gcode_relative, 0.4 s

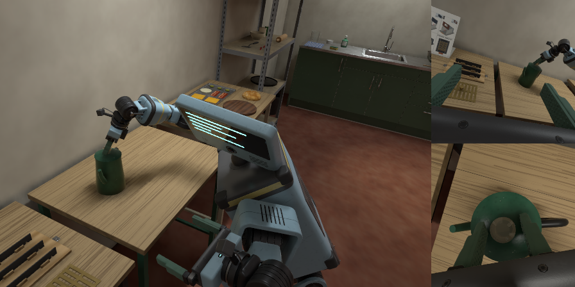R 686 -192 1005, 43 5 -90, 10 -99 0, 46. L 305 424 1185, 84 -53 -12, -51 -84 16, 110. Base. Camera 265 888 1699, -2 -87 -50, -100 -3 9

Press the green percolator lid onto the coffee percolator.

T1 G91 G1 X-11.0 Y-1.5 Z69.8 A0.0 B0.0 C0.0 S58.0
